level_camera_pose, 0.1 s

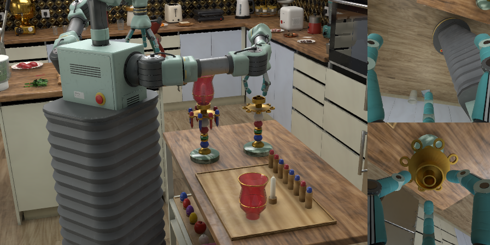R 298 599 2004, 0 100 1, -44 -1 90, 64, tips 0 -40 146, 35 20 147, -35 20 146. L -201 434 2174, 0 100 0, 83 0 -55, 142, tips 0 82 147, 71 -41 147, -71 -41 147. Base. Camera 883, -1 34 94, 100 4 0
R575650751500600501456499590064t500500500i500500500m500500500 L450609794500600500583500445142t500500500i500500500m500500500 B500500500

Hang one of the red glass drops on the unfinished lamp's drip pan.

R575649747500600501451499587045t500512500i489494500m510494500 L450609793500600500583500445142
